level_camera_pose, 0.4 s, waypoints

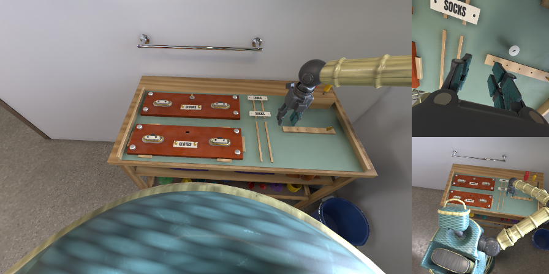R 353 601 511, -1 100 -1, 100 1 -5, 46. Base. Camera 698, 0 82 57, 100 0 0
R588650378499600499600501495046 B500500500

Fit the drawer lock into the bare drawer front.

R605654389499600499600501495046
